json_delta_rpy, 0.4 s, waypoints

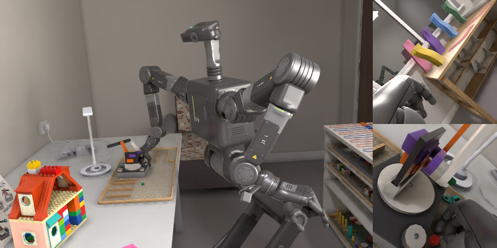R 228 -492 4, 0 0 -100, 90 -43 0, 14, tips 18 26 106, 18 68 108, 6 44 74, -10 40 66, -21 39 60. L 46 622 170, -37 25 -89, 52 -74 -42, 35, tips 15 -12 124, 15 -81 125, 7 -44 74, -10 -41 66, -22 -39 60. Base. Camera 665 1323 696, -35 -90 -24, -92 38 -7

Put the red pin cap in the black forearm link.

{"right": {"position": {"x": 0.2, "y": 0.4, "z": -1.3}, "grip": 0.08, "thumb": {"thumb_x": 0.0, "thumb_y": 5.0, "thumb_z": 0.0}, "index": {"index_x": 0.0, "index_y": -5.0, "index_z": 0.0}, "middle": {"middle_x": 0.0, "middle_y": 0.0, "middle_z": 0.1}, "ring": {"ring_x": -0.1, "ring_y": 0.0, "ring_z": -0.5}, "little": {"little_x": 0.4, "little_y": 0.0, "little_z": 0.1}}, "left": {"position": {"x": 0.1, "y": -0.3, "z": 0.2}, "thumb": {"thumb_x": -0.1, "thumb_y": -0.1, "thumb_z": 0.0}, "index": {"index_x": 0.0, "index_y": 0.1, "index_z": 0.0}, "middle": {"middle_x": -0.7, "middle_y": 0.0, "middle_z": -0.7}, "ring": {"ring_x": 0.0, "ring_y": 0.0, "ring_z": -0.5}, "little": {"little_x": 0.2, "little_y": 0.1, "little_z": 0.0}}, "base": {"forward": 0.0, "left": 0.5, "turn_left": 0.0}}
